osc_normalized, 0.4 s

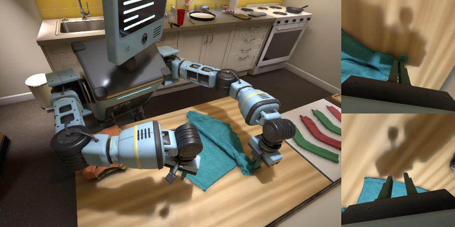R 567 -39 69, -7 -5 -100, -77 -64 8, 30. L 699 267 35, 0 0 -100, 97 -25 0, 4. Base. Camera 782 -251 648, -58 45 -68, 58 81 4

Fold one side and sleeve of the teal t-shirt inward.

[-0.007, 0.010, 0.005, 0.029, -0.038, -0.413, 0.45, 0.000, 0.000, 0.000, 0.000, 0.000, 0.000, 1.00, 0.000, 0.000, 0.000]
